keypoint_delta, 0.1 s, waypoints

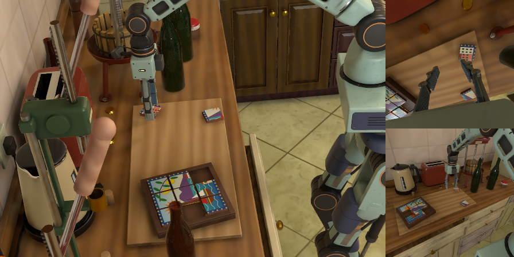R -194 1014 1392, 0 100 0, 7 0 100, 67. Base. Camera 1100, -4 62 78, 100 7 0

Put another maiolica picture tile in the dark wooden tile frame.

R491510556478500510522499491 B500500500
